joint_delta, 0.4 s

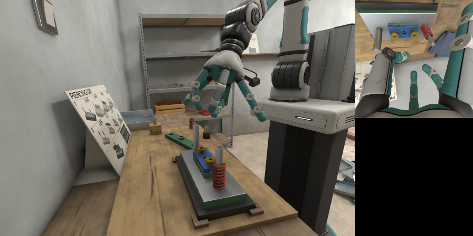R joints -14 -1 126 0 25 -11, 559 124 1025, 49 12 -86, 78 39 50, 42, tips 0 -29 146, 113 -37 129, 17 23 147, -17 23 146, -112 -36 130. Torso joints 617. Base. Camera 795 458 1112, -38 -89 -26, -91 41 -6

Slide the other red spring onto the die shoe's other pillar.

R618375640498421383501t500500500i500500500m500500500r500500500l500500500 B500500500
